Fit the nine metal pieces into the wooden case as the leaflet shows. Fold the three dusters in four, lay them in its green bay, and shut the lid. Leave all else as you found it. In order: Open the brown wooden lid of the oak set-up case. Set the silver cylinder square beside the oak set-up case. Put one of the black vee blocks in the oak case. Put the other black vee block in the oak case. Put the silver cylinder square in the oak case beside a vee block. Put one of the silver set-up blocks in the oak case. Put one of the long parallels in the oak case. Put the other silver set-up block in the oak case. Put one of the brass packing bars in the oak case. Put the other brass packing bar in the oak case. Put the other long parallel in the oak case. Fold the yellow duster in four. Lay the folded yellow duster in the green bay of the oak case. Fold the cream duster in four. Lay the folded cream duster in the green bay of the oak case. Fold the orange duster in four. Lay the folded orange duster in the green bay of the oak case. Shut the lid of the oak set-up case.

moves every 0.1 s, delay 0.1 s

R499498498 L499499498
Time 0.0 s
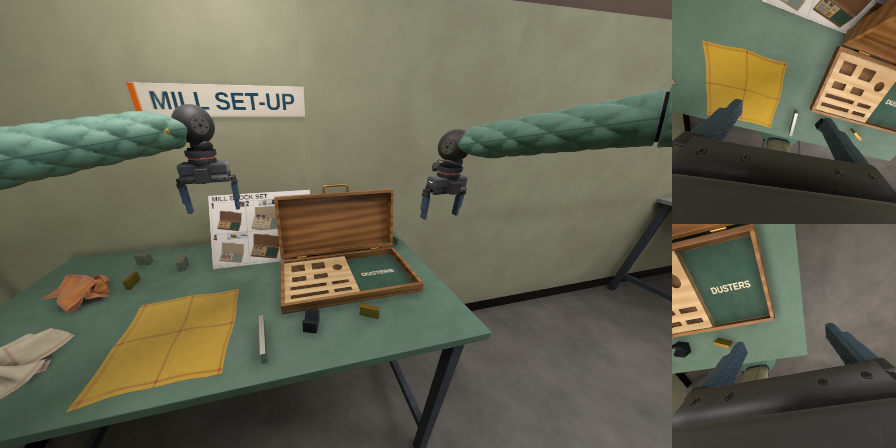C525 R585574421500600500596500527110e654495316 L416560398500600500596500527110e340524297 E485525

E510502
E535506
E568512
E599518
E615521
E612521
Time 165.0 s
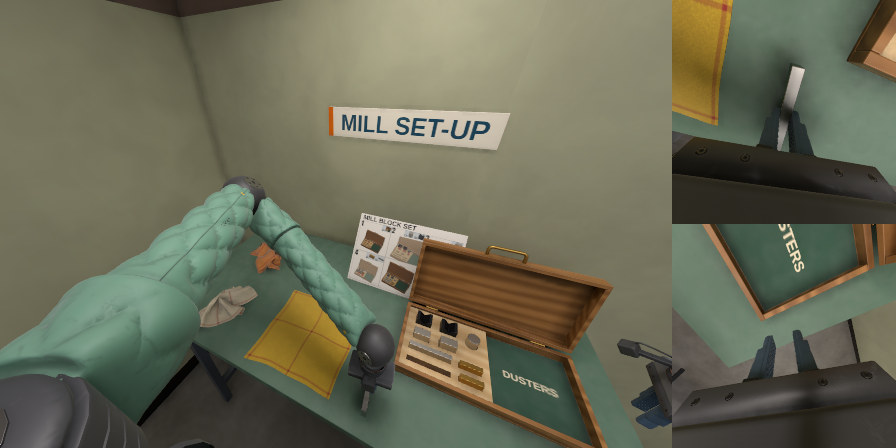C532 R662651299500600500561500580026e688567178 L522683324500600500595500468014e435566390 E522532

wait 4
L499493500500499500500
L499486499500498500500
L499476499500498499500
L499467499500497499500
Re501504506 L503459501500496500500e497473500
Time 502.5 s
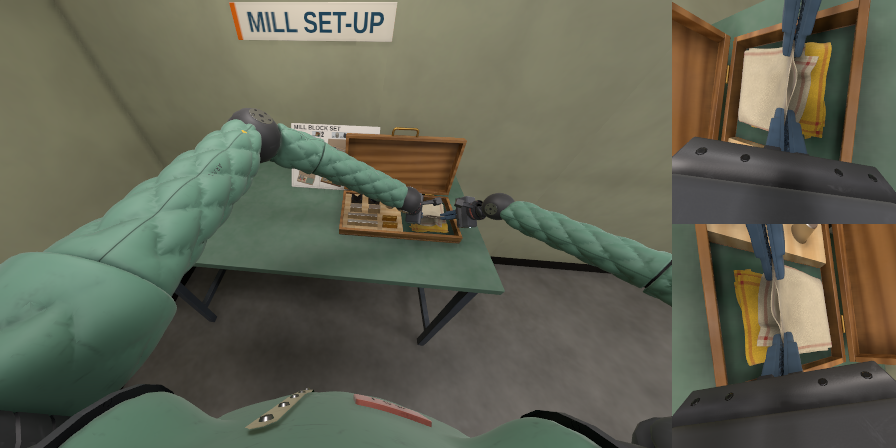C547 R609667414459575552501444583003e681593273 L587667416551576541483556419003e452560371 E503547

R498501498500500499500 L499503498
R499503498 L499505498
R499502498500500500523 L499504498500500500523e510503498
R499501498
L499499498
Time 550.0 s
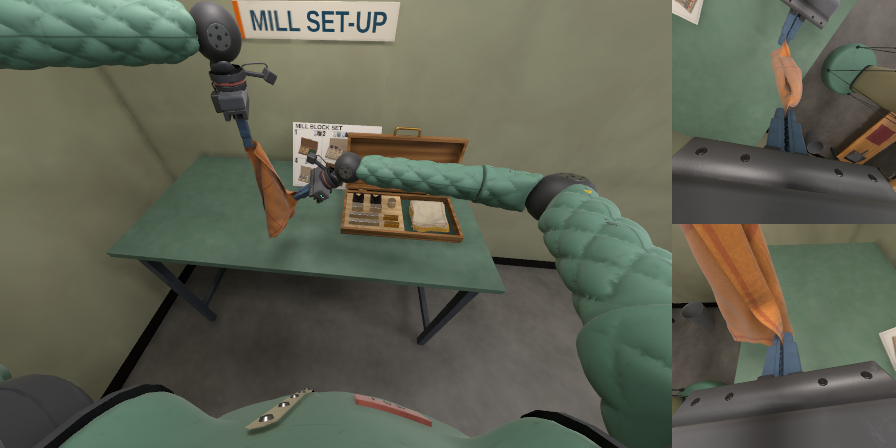C547 R466626398420560507496484599002e627583345 L445573386500600500525500403002e340511316 E503547

R509489506499489488500 L508497486500490500500
R509489506499489489500 L509498486500490500500e505496504
R509491506500489490500 L509500486500490500500e506496505
R509490507501488490500 L509500486500490500500e505497505
R509490506501488489500 L509501487500491500500
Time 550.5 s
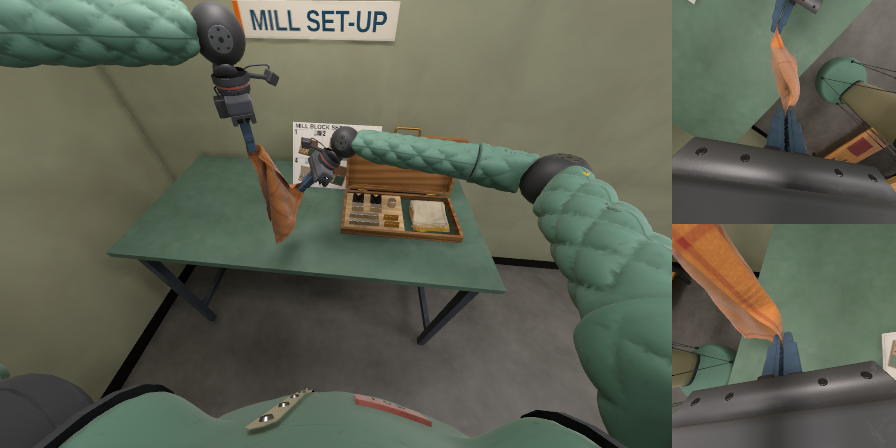C547 R470621402433574491474488596002e621575350 L449573379500600500542500409002e340508315 E503547

R509490507501489489500 L509502487500491500500
R509491507502489490500 L509502487500490500500
R508491507502489491500 L510502487500490500500
R509491507502489491500e479486510 L510503488500490500500
R508492507503489492500e478486510 L510505488500490500500
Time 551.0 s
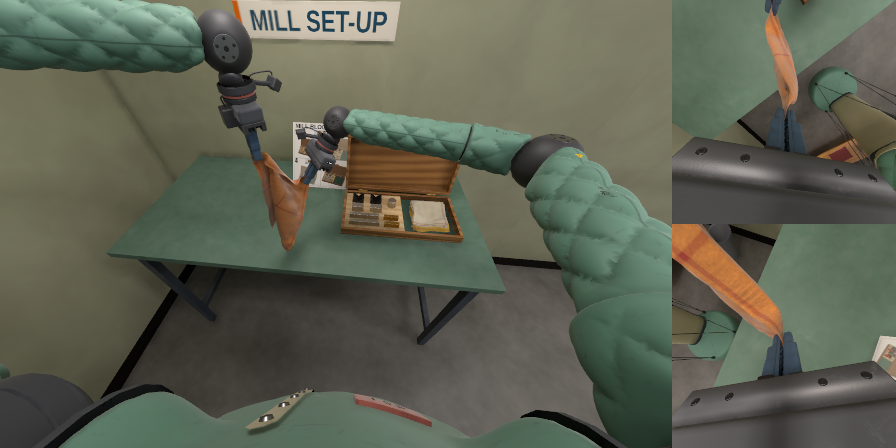C547 R474617407450585481453492588002e614566355 L453575373500600500557500418002e341507316 E503547

R508491507503489492500e479487509 L510506488500490500500
R508492506503489492500e480488508 L510507488500490500500
R507492506503489493500 L510508489500490500500
R508493506504489493500 L510508489500490499500
R507493506504489493500 L510509489500490499500
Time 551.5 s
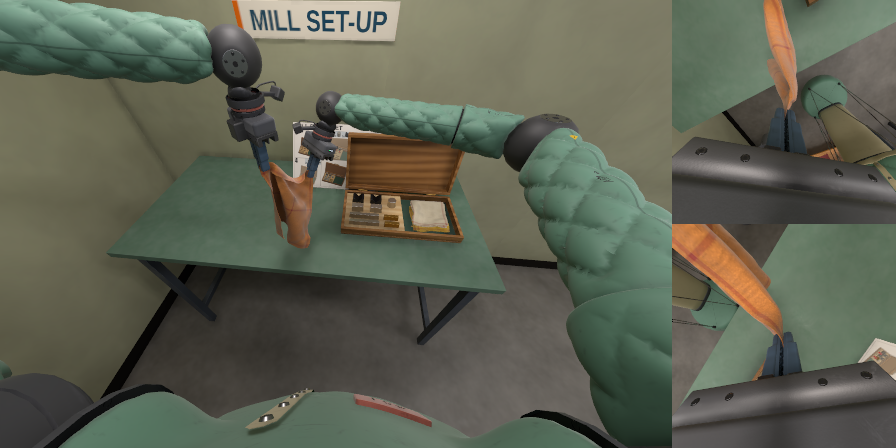C547 R478614411466591477436495577002e607558358 L458579368500600500570500429002e343506318 E503547

R507493506504489494500 L511510490500490500500e509499510
R506493506504489495500 L511511490500490500500
R507493506504489495500 L511511491500491500500
R506494505504489495500 L511512491500491500500
R505495504504489496500 L511513491500490500500
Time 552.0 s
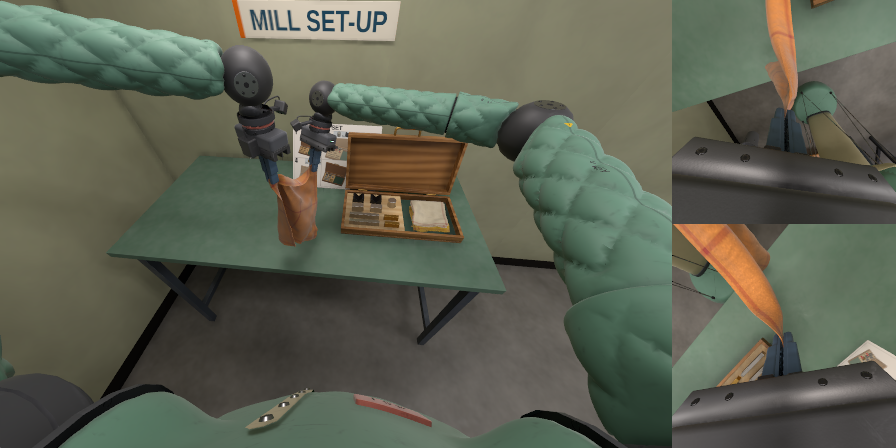C547 R481611414480596479422498562002e601552360 L462585364500600500582500442002e346505321 E503547

R505495504504489496500 L511514491500490500500
R505495504504489496500e487494503 L511515492500490500500
R505495503503489497500e485493504 L512515493500490500500
R505495503503489498500e488497503 L512515493501490500500e514501514
R504496502503489498500 L512516493501490500500
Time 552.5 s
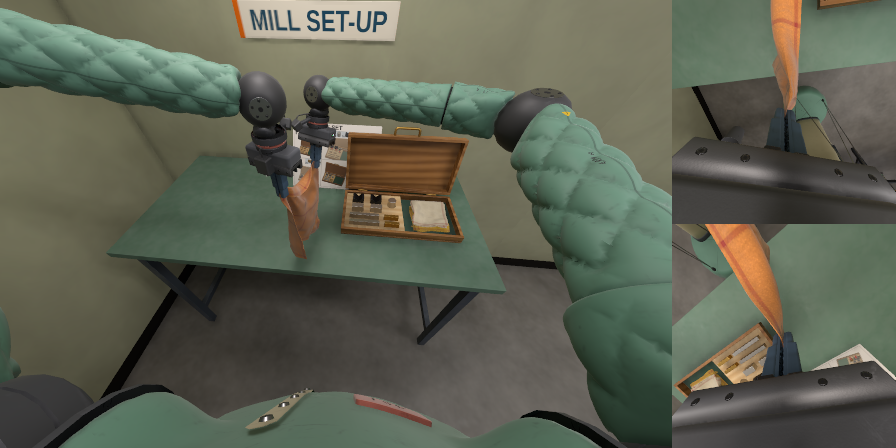C547 R483609417490598482411500545002e597547361 L468593360500600499591500458002e350505326 E503547

R504494502503489498500 L512516494500490500500
R504496501503489498500 L512519494500490500500
R504496502503489499500 L512517495500490500500
R503496501502489500500 L512517495500490500500
R503496500502489500500 L512518495500491500500
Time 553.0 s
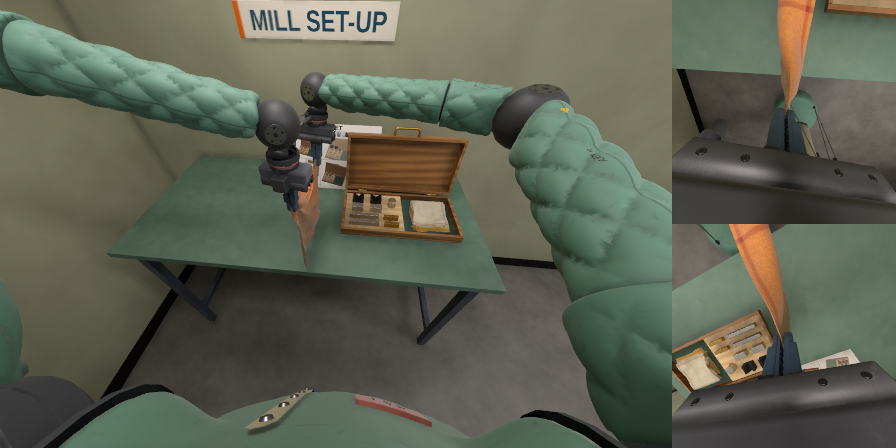C547 R484608419496599485404500527002e596546361 L473603358500600500597500475002e356507332 E503547

R503497500502491500500 L511516495500491500500
R502497500501492500500 L510513496500492500500e514506513
R502497499500494500500 L508510496500494500500
R502497499500495500500 L506507497501496500500
hold
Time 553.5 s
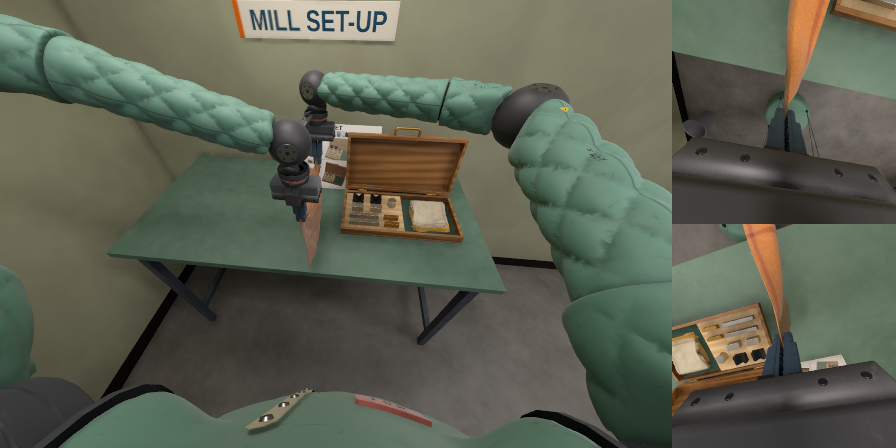C547 R485607419498599487401500512002e595545361 L478611356500600500599500488002e362509337 E503547

L502500498
hold
hold
hold
hold
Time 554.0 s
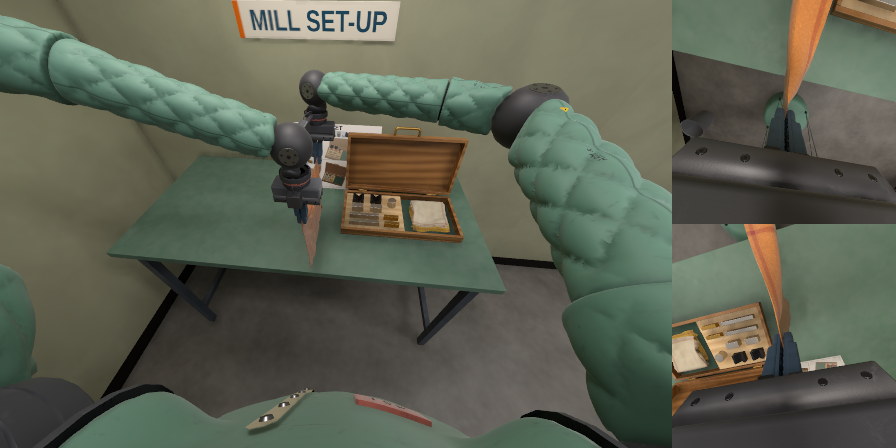C547 R485607419499599487401500511002e595545361 L478612356500600500599500489002e363509338 E503547

hold
hold
hold
hold
hold
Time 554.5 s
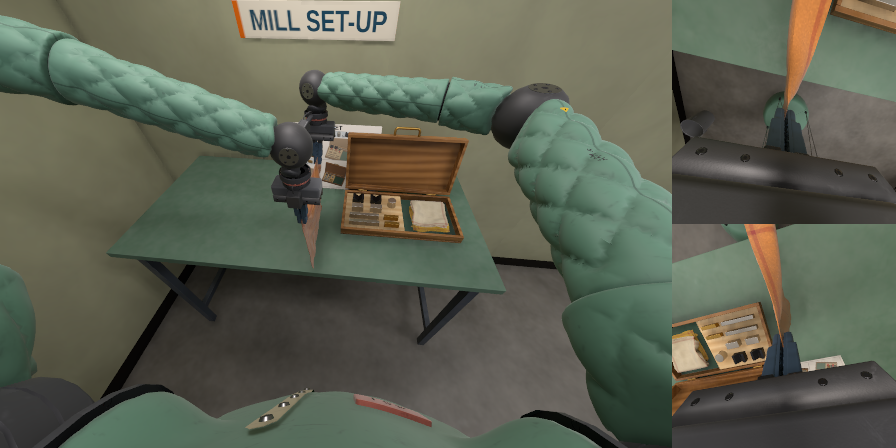C547 R485607419499599487401500511002e595545361 L478612356500600500599500489002e363509338 E503547

hold
hold
hold
R501498498
hold
R501499498 L501498498
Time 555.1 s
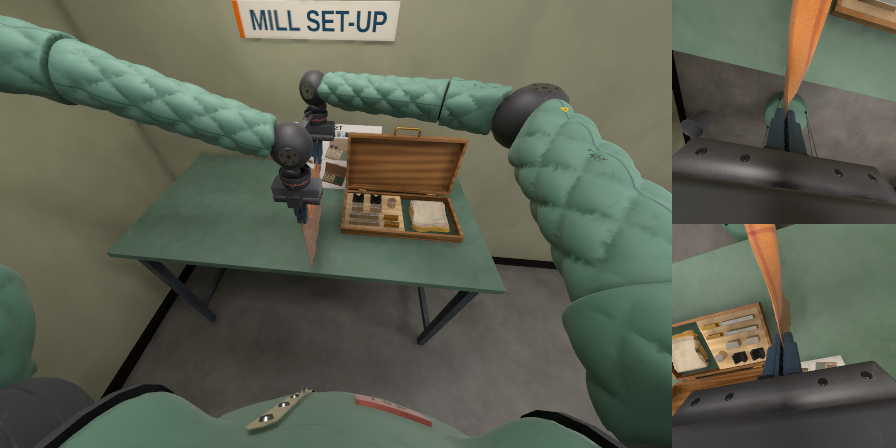C547 R485607419499599487401500511002e595545361 L478612356500600500599500489002e363509338 E503547

R500501497e492502502 L500498497
R500503497 L499499496
R499503496 L499499495499499500500
R499502496 L500498495
R500503497 L500499496
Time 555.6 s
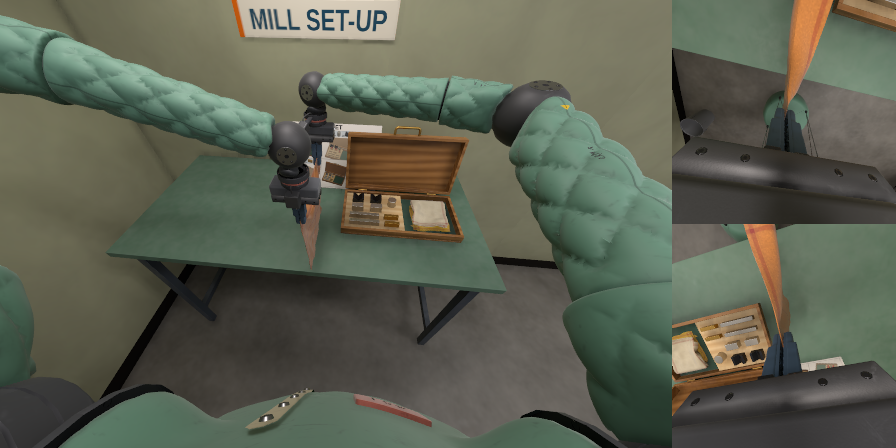C547 R485608418499599487401500511002e595544361 L477611355500600499599500490002e362509337 E503547

R500504498 L499501497
R498505499 L498504498
R496508499 L497509499
R494512499 L494513499e498509503
R490515500 L490515499
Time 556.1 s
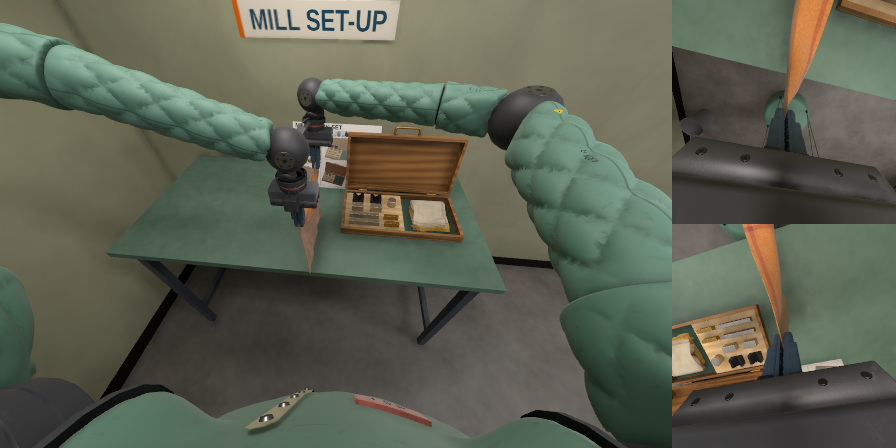C547 R483612418499599486401500511002e594546361 L476614355500600499599500490002e361511337 E503547

R485515500500499500500 L486515500
R483515500 L483516500
R481514500 L481514501
R481514501 L481514501
R481514501e473512504 L482514500e484520493
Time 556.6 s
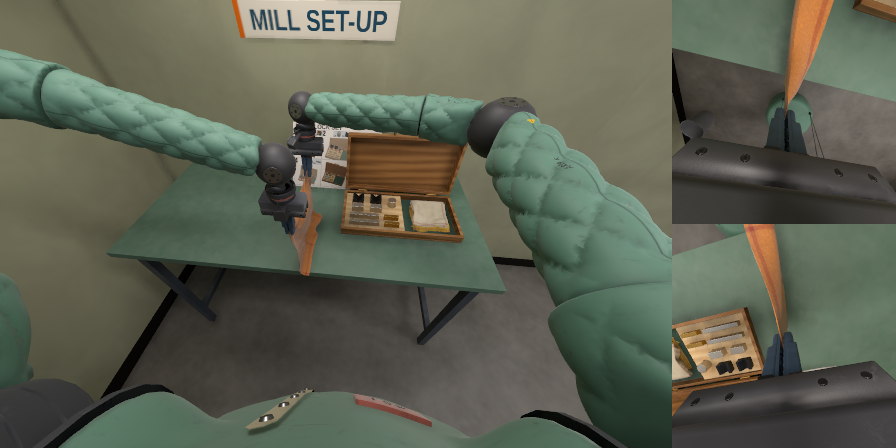C547 R475621419499599486401500510002e586552363 L467623355500600499599500490002e355516335 E503547

R482515501e473512504 L482515500e481529492
R483514501e473513503 L482515501e481528491
R482515500e473516502 L482515501
R482515501e471515502 L483515501
R483515500 L484516500
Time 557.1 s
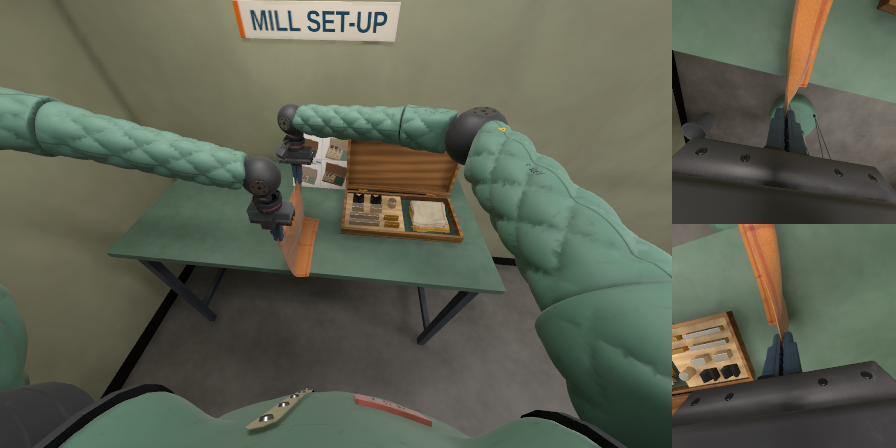C547 R465630420499599486401500510002e577557364 L458632356500600499599500490002e346527329 E503547

R484516501 L483517500e487524490
R483515501 L483515501e483532487
R483516501 L483516501
R483515500 L483516501
R484517500e469515499 L484517501
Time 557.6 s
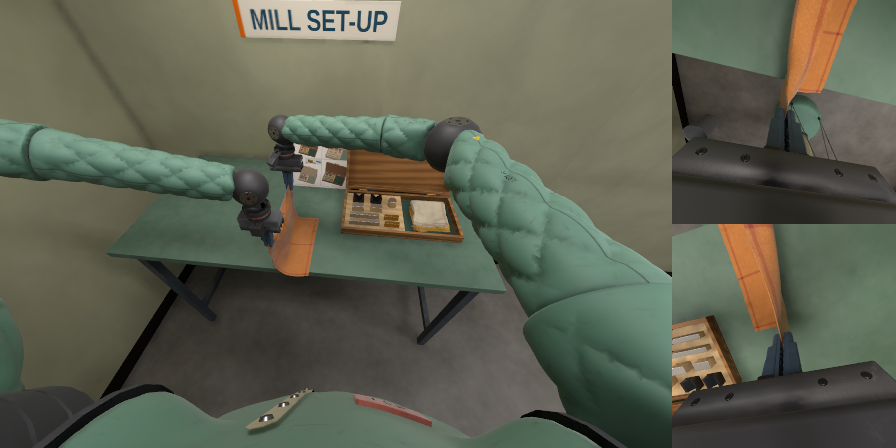C547 R456638421499599486401500510002e566562365 L449641357500600499599500490002e339536323 E503547

R484517500e469514498 L484517500
R484516501e469515498 L484517500e489518491
R484516501e469517497 L484517500e487526488
R483516500e468517496 L483516501e489523488
R484514500e469517495 L485515501
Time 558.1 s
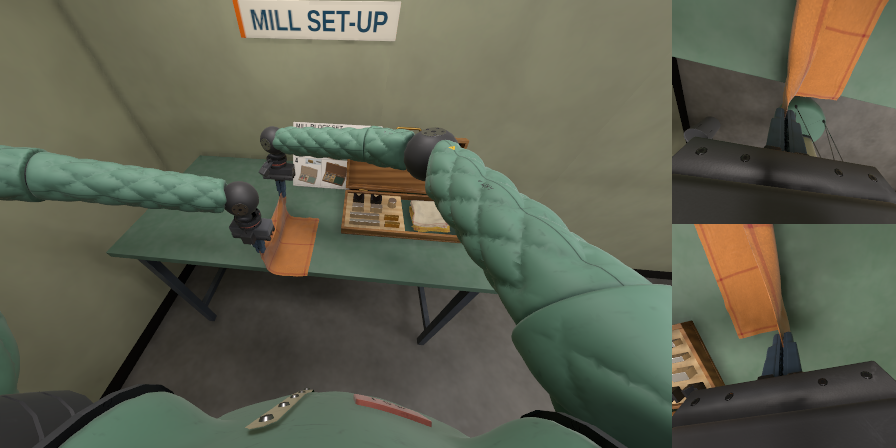C547 R447648422499599486401500510002e556567364 L440650358500600499599500490002e333544317 E503547

R487512500e471515495 L488513500
R492509500e477512495 L492509499
R495506499e479510496 L494505500
R498502500e483509496 L497502500
R499500499e484506497
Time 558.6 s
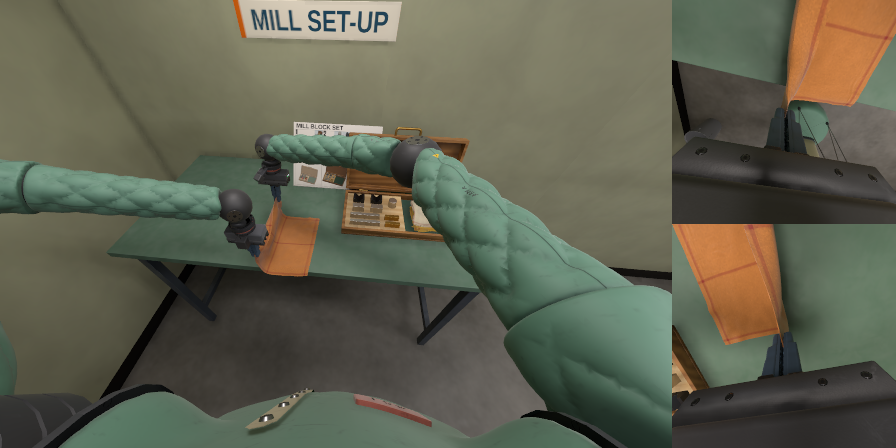C547 R442654423499599486401500510002e549572363 L435656359500600499599500489002e330548313 E503547

hold
L501499498
hold
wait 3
L502499499
hold
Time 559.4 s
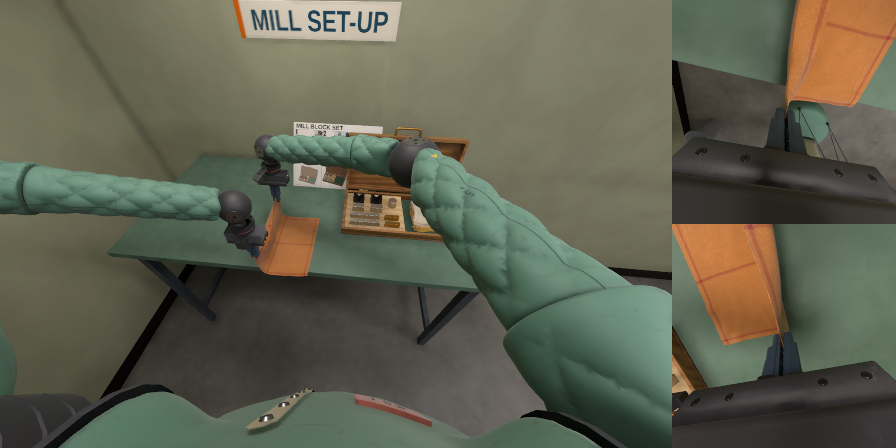C547 R441654423499599486401500510002e548572363 L434657359500600499599500490002e330548312 E503547

hold
hold
R504499498500500501500 L503499498501500501500
R507499498500500503500 L505499498501500502500
R511500498500501504500 L509500498501500503500
R515501498501501505500 L512500499501500505500
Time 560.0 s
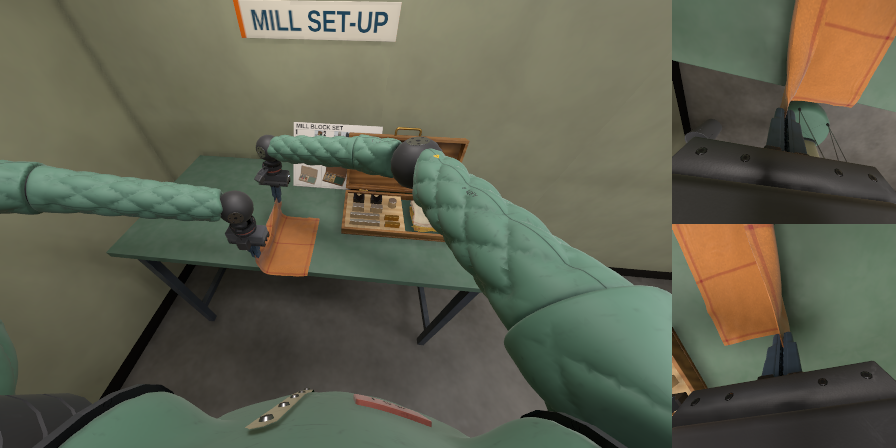C547 R442654423497599486401498510002e550572363 L435657359499600500599501490002e331549314 E503547

R517503498501500506500 L514502498501500506500
R520504498501500507500 L516503498501500507500
R519506497500500507500 L517505498501500507500
R519507497500500507500e520514497 L517506498501500507500
R518508497501500507500e519513497 L516507497501500507500
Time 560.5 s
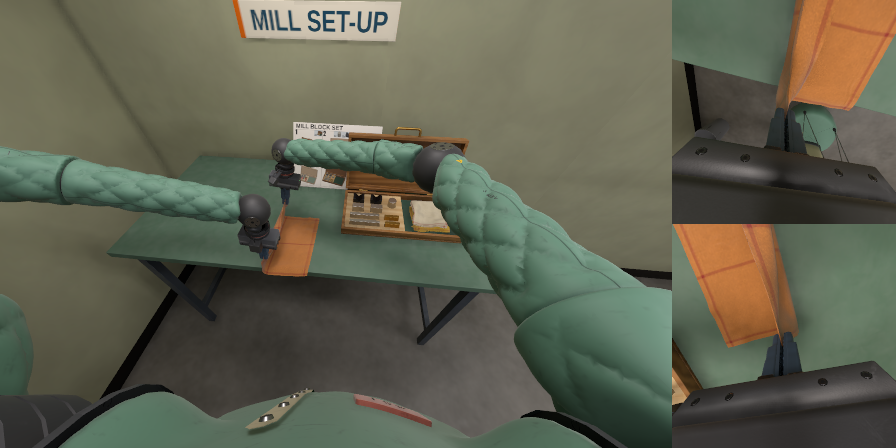C547 R450657422487598487401488511002e564576363 L442659358489599502599511490002e340549325 E503547

R519508498501500507500e520515496 L516508497501500507500
R518510497501500507500e518518495 L516508498501500507500
R518511497501500507500 L516509498500500507500
R517510498501500506500 L516509497500500506500
R516511497500500506500 L515511497501500506500e529507524
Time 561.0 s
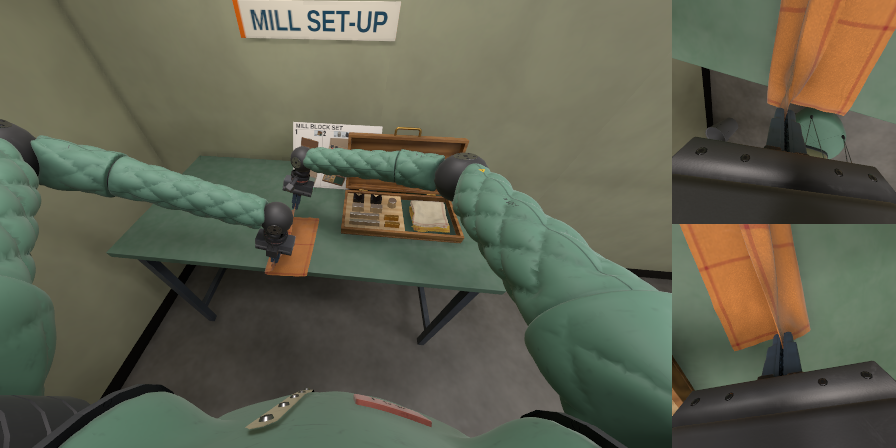C547 R459662421475596489404476511002e579582361 L449664358477597503597524490002e353551339 E503547

R516512497500500506500 L514511498501500506500
R516512497501500506500 L514511498501500506500
R516513497501500506500 L515511498501500506500
R516513498501500506500 L514511498501500506500
R515513498501500506500 L514511498501500506500
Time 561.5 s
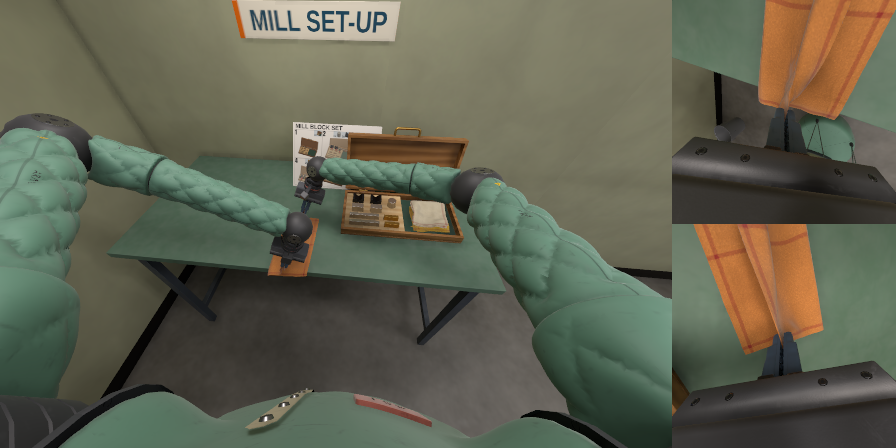C547 R467670420465593490407466510002e590589357 L456670357466594504594534490002e367555349 E503547

R515513498501500505500e509516493 L513512498501500505500
R513512498500500505500e506514494 L512511498501500505500
R511510498500500504500 L510509498500500504500
R509508498500500503500 L508506499500500503500
R506504498501500502500 L505504499500500502500
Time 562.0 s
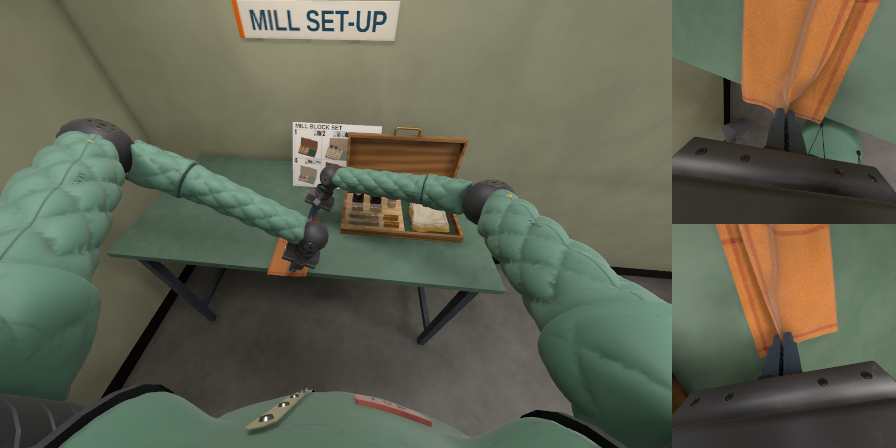C547 R473676420457590490410457510002e597595353 L462676357458591505590542490002e378560356 E503547

hold
L501500498
R501498499
hold
hold
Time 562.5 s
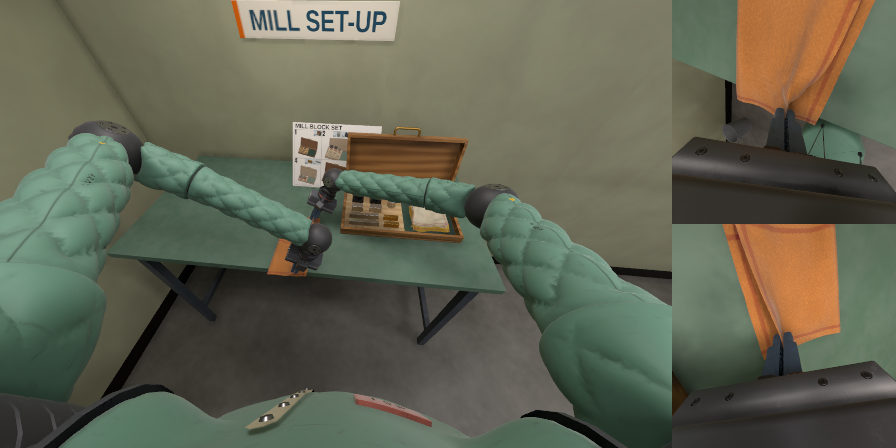C547 R474678420455589491411456510002e599597352 L463678357457590505590543490002e381561357 E503547

hold
R504498500 L503498499
R507498500500500500518 L505498498500500501517e507500504
L507497498e509499505
R503499499500500500528 L508496499500500500531
R501498499 L508495499
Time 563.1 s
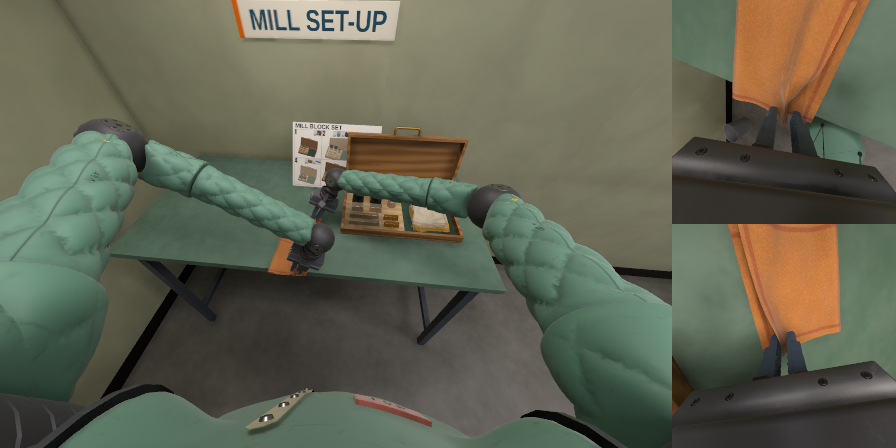C547 R476678420455589491411456510021e600597352 L465677357456590505589544490029e383560358 E503547

L508494498
L507495498
L505497499
L503498499
hold
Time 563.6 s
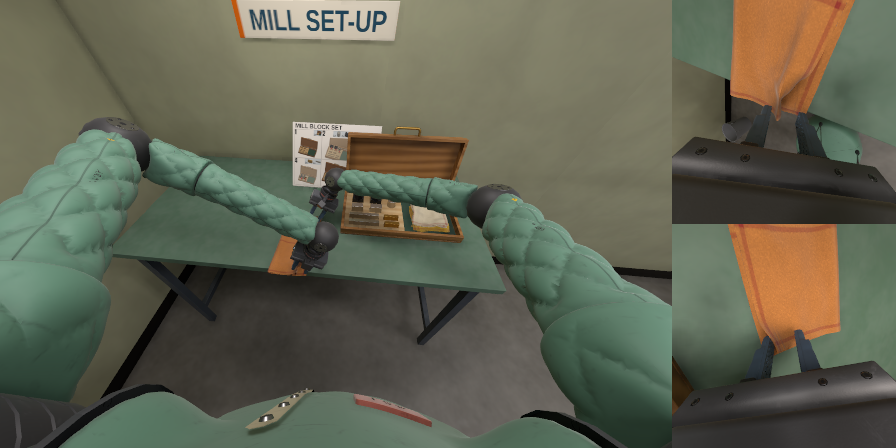C547 R476678420455589491411456510030e600597352 L468676356457590505589544490035e385560359 E503547

hold
hold
R503494499 L503493499501500500495
R506488500 L506487498
R510480500 L510479497
R513475499 L511475497500501500500e507488503
